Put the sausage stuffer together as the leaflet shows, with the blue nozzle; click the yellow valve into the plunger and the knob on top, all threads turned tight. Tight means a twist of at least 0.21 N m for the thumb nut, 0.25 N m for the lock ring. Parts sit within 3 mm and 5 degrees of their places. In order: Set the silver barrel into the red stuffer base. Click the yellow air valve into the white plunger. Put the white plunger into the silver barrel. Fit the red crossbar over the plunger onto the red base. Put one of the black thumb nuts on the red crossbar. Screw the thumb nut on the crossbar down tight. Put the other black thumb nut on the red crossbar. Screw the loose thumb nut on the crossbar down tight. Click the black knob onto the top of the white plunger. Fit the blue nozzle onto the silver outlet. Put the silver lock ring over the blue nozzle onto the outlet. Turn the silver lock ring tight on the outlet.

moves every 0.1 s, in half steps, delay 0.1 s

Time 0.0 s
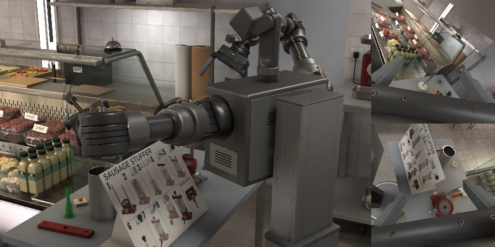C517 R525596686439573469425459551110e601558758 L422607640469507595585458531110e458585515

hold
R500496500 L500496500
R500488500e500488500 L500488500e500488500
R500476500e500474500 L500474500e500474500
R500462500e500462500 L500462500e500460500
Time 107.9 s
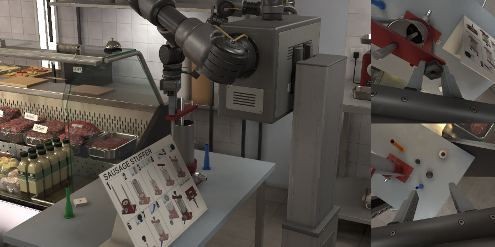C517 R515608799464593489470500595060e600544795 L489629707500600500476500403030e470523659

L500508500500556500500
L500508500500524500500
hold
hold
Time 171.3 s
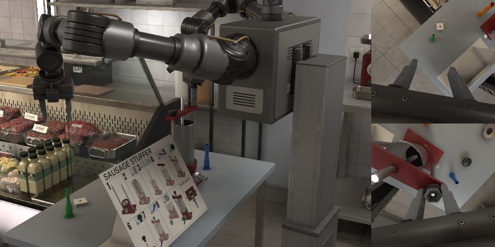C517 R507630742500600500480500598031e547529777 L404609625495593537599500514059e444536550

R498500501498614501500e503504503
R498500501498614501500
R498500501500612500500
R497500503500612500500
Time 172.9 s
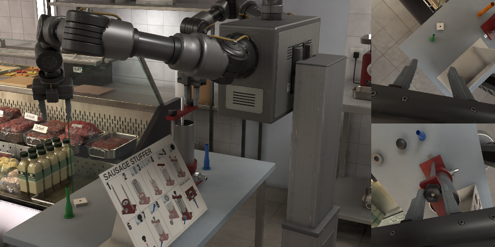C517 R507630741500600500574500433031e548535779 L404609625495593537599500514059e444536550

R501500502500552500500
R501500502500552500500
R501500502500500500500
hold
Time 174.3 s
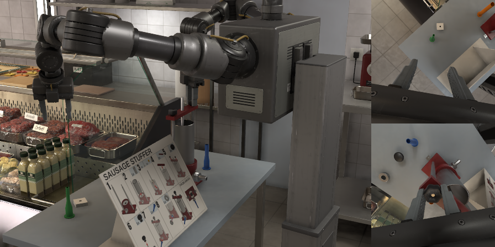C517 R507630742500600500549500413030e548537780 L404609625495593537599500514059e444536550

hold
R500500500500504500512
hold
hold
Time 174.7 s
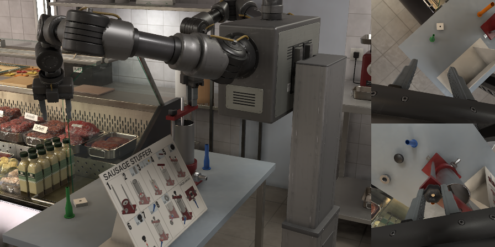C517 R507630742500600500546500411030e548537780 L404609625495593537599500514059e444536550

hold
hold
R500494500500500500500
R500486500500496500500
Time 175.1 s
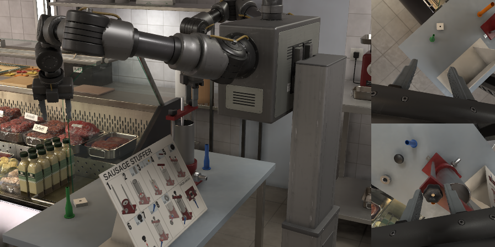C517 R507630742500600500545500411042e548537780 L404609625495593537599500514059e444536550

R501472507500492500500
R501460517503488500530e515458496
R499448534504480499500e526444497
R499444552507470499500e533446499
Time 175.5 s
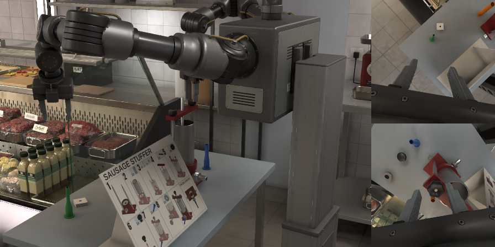C517 R507624744500600501551501414055e550533780 L404609625495593537599500514059e444536550

R499458568507458499500
R496482578509448498500
R497516579512440498500
R495544571512436498500
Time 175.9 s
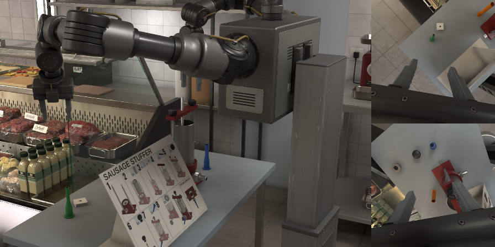C517 R506617757499600506574504433072e556526781 L404609625495593537599500514059e444536550

R495574558514434499500
R495592545514434499500e488548510
R498606535513434500500e486562511
R497610531512434498500e494582518
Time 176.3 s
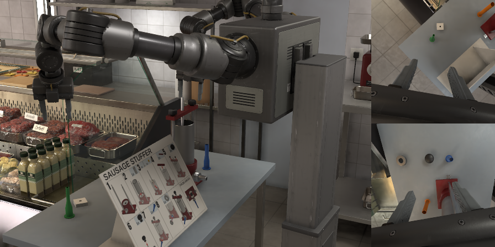C517 R505630767497599513594507467072e555533783 L404609625495593537599500514059e444536550

R497612531513436500500
R496614534513434500500
R495612532513434500500e511588514
R495612529513434500500e517594515
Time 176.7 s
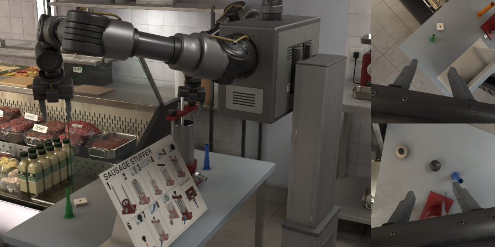C517 R504655775490598518598507518072e554549786 L404609625495593537599500514059e444536550

R497610528513436500500e524598511
R497608528513438500500
R496596524510444500500e520574502
R495580519508452501500e521562501
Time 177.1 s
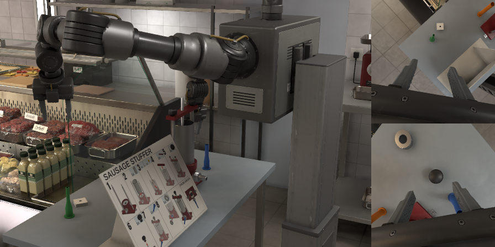C517 R504676780483596521582502557072e557567788 L404609625495593537599500514059e444536550

R497558515506466501500e517550499
R498538510504478502500e509530498
R498518504501488502500
hold
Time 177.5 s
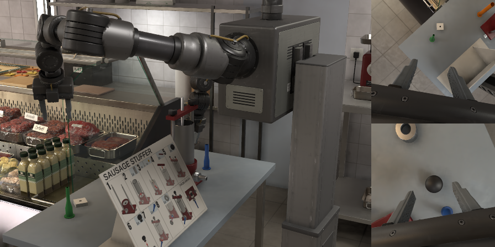C517 R503686783479596520569500573072e560577787 L404609626495593537599500514059e444536550

hold
hold
hold
R500506500
R498512501
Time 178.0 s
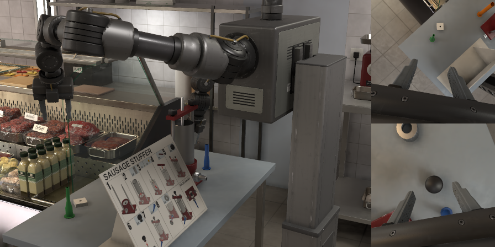C517 R503687783478596519567500574072e560577787 L404609625495593537599500514059e444536550

R497524500
R496534501
R495546504
R495552504
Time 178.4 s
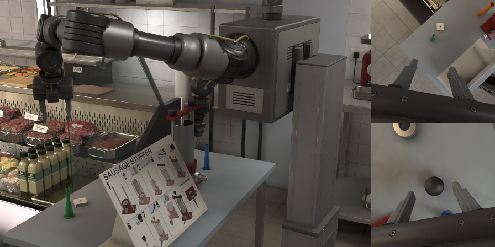C517 R502692784478596519567500574072e559580786 L404609625495593537599500514059e444536550

R495552504
R495544504
R497530503
R498516501
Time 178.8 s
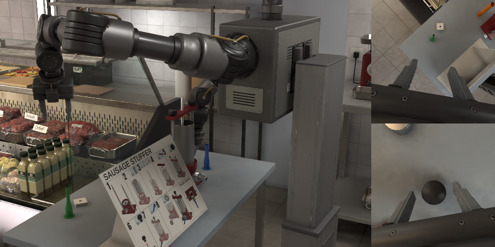C517 R501702784478596519567500574072e557588783 L404609625495593537599500514059e444536550

R500508500
hold
hold
R500498500500500500460
R500498500500500500460
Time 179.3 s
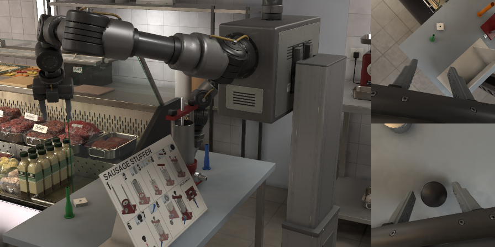C517 R501704784478596519567500574072e556590782 L404609625495593537599500514059e444536550

R500500500500500500460
R500500500500500500460
R500500500500500500460
R500500500500500500490
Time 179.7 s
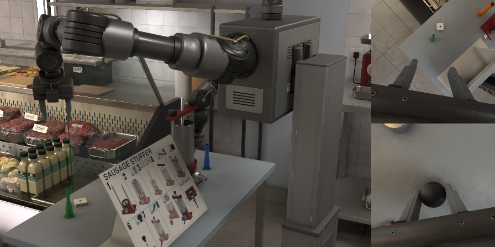C517 R501703784478596519567500574044e556589782 L404609625495593537599500514059e444536550

R500498500500500500490
R500490500500500500490
R501478502
R501460502
R500448500
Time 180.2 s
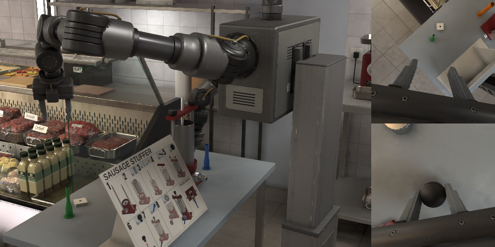C517 R501702785478596519567500574044e557588783 L404609625495593537599500514059e444536550

R500452500
R500466500
R500482500
hold
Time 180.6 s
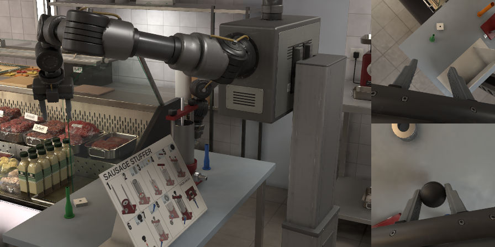C517 R501693785478596519567500574044e559582785 L404609625495593537599500514059e444536550

hold
hold
hold
R500490500500498500500
R500478500500494500500e499478506
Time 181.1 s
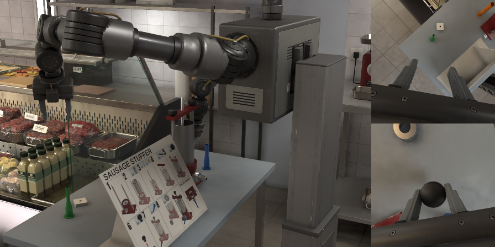C517 R501692784478596519567500574044e559582786 L404609625495593537599500514059e444536550

R500454500500490500500
R500432497500484500500
R499406498500480500500
R499388498500474500500
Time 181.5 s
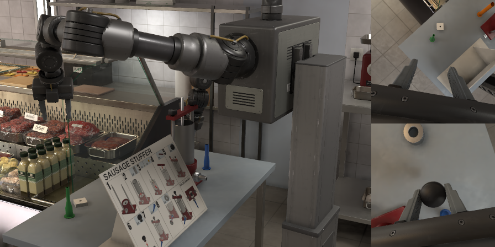C517 R501682784476596518560500580044e560575788 L404609625495593537599500514059e444536550

R499374498500472500500
R500368497500470500500e535408515
R500368497499470498500e533408509
R500368497499470498500e535414505
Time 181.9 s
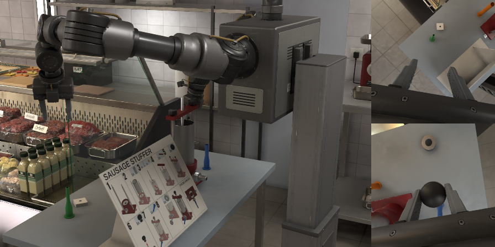C517 R501657784473595513544500590044e567559792 L404609625495593537599500514059e444536550

R497366497500470500500e537418501
R497366497500470500500
R500366497499470498500
R501370494499470498500
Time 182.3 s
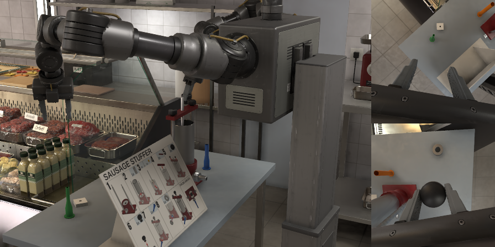C517 R501634784471595508527500596044e575542792 L404609625495593537599500514059e444536550

R500380484502470499500
R502398468502470499500e516440485
R502422442500470500500e505450483
R504446419499470498500e499460486
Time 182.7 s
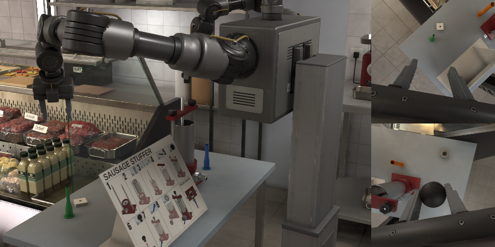C517 R501611780470595503507500600044e580530790 L404609626495593537599500514059e444536550

R505470395499470498500e484472487
R507486378500470500500e472476484
R508496370500470500500e461478483
R510500369498470501500e451480478
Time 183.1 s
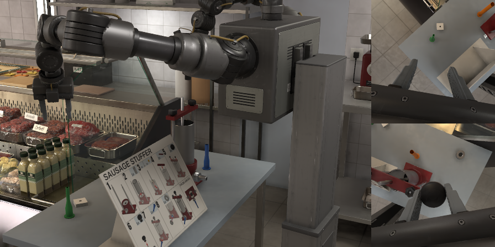C517 R502603761471596497487499599044e577523787 L404609625495593537599500514059e444536550

R510508376499472498500
R509514387499476498500
R505520408497480500500
R504522432497484500500
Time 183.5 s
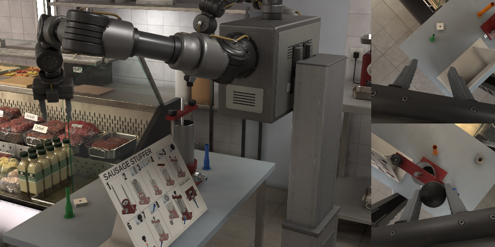C517 R504605734473596491467499594044e566520783 L404609625495593537599500514059e444536550

R503520459
R503516482500496500500
hold
R503504500
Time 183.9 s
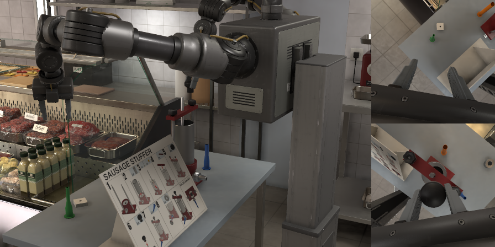C517 R505609727473596489461500592044e559521780 L404609625495593537599500514059e444536550

hold
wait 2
R496502498
R489504496
R481504492
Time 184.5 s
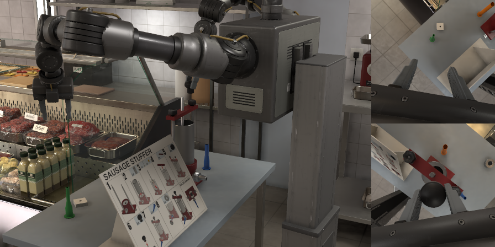C517 R505609727473596489461500592044e559521780 L404609625495593537599500514059e444536550

R474504490500500503500
R471504490
R473506489e478502489
R478506492498500501500e483498488
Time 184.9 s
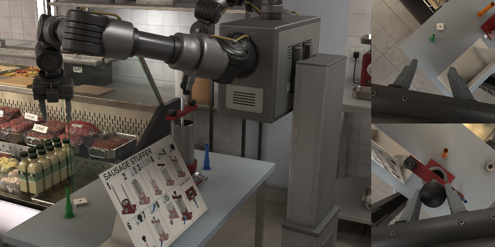C517 R500610725472595489461500592044e555522779 L404609625495593537599500514059e444536550

R485506494e487502493
R493506498
R499508498
R500512500
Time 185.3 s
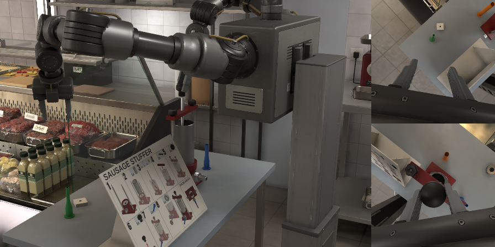C517 R497611724472595488461500592044e552523777 L404609625495593537599500514059e444536550

R500518500
R500522500
R500522500
R500522500
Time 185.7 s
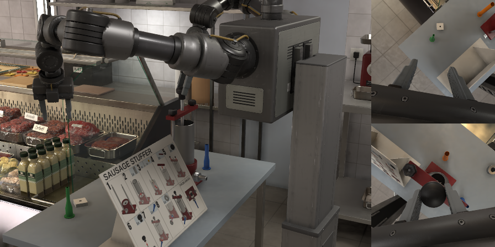C517 R497615724472595488461500592044e551525778 L404609625495593537599500514059e444536550

R500522500
R501522502
R501528502
hold
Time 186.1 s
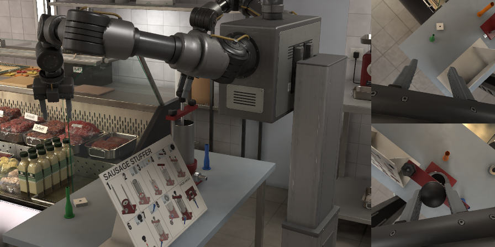C517 R497617724471595488461500592044e550527778 L405608625495593537599500514059e444536550

hold
R498518501
R498510501
R498502501
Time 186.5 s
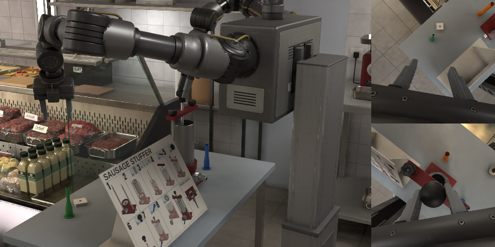C517 R497617724470595488461500592044e550528778 L405609625495593537599500514059e444536550

R500494500
R500492500
hold
hold
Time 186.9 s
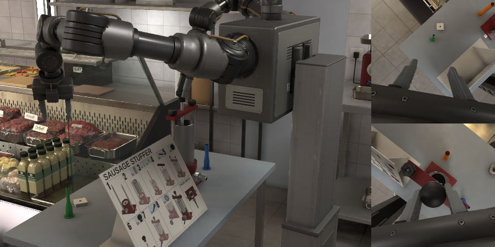C517 R496616724472595488461501592044e550527778 L404609626495593537599500514059e444536550

hold
hold
hold
R501500502
R501504502503500500514
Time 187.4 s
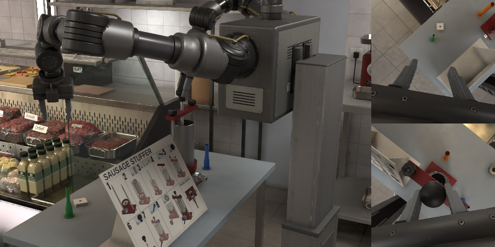C517 R496616724472595488461500592044e550527778 L404609625495593537599500514059e444536550

hold
hold
hold
R502498499500500500500
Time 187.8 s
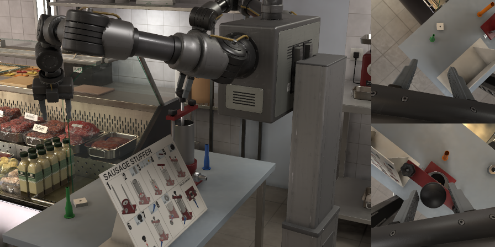C517 R497616724472595488461500592058e550527778 L404609625495593537599500514059e444536550

R502490499
R500480500497502500500
R504470505496508501500
R506466511494518502492
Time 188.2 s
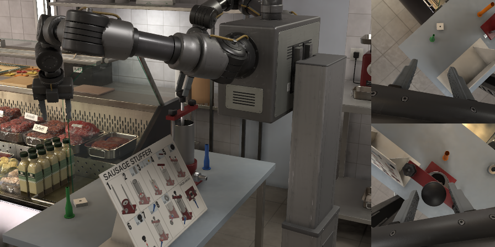C517 R497614724472595488462501592058e551526778 L404609625495593537599500514059e444536550

R514466517490530500500e539478510
R516470523486542501500e547484516
R521480529481552502500e554496523
R523490535478560502500e555508527
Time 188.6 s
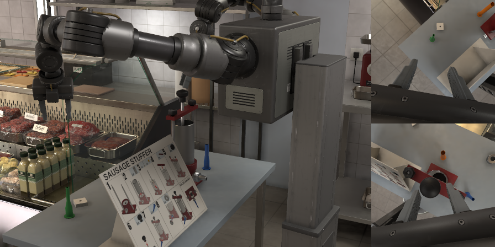C517 R499608728468594487484508598050e558522780 L404609625495593537599500514059e444536550

R526498538478564502500e555512527
R526500538478564502500e553512524
R527500537478564502500
R525498537478564502500
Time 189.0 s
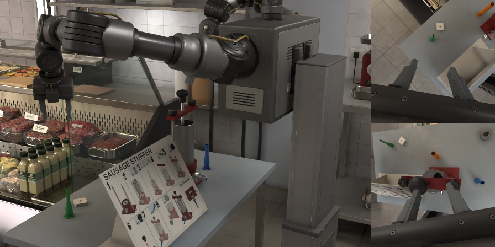C517 R504607735461591489526522594050e569524785 L404609626495593537599500514059e444536550

R526500538478566502500
R527500540478566502500
R527500540478566502500
R526504538476564502500e546506509
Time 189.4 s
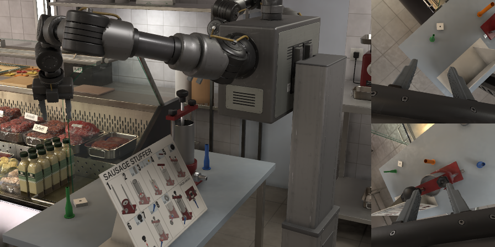C517 R509607743456589494563536569050e579527789 L404609625495593537599500514059e444536550

R527516537474564500500
R527530537472564500500
R529548536469562500500
R529564536465558498500
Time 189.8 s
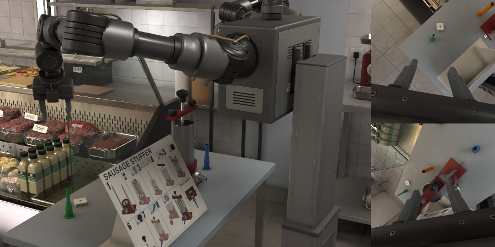C517 R514610749454589497583544534050e588530792 L404609625495593537599500514059e444536550

R529580536462556497500
R527590537460556499500
R529596536460556499500e560574508
R528596534459556497500
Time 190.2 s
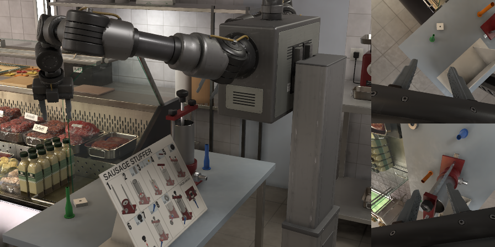C517 R520627757453588492587545482050e599545795 L404609626495593537599500514059e444536550

R529594533458554498500
R526592533459554500500
R528592534459554500500
R526594535460556499500
